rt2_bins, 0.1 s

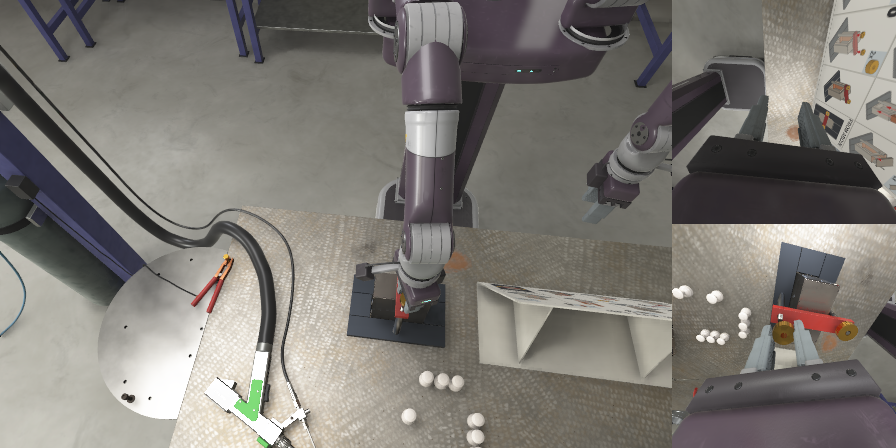R 576 -118 203, 0 0 -100, -93 -38 0, 29. L 334 244 215, -1 0 -100, 99 -14 -1, 43. Base. Camera 878 -188 953, -51 -10 -85, -14 99 -3

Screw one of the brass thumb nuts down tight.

0 129 127 126 128 128 128 255 128 128 128 128 128 128 138 128 128 128
